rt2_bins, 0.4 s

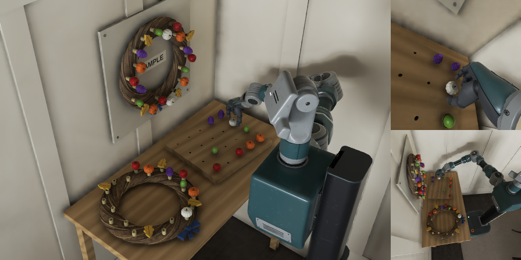R 528 -565 57, 3 0 -100, 90 -43 2, 33, tips 15 14 124, 15 80 126, 7 44 74, -10 41 66, -21 39 59. Base. Camera -247 903 1317, 43 -65 -62, -83 -56 0

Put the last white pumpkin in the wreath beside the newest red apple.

0 128 128 124 128 128 128 169 128 129 128 128 127 128 128 128 128 128 128 128 128 128 128 128 128 128
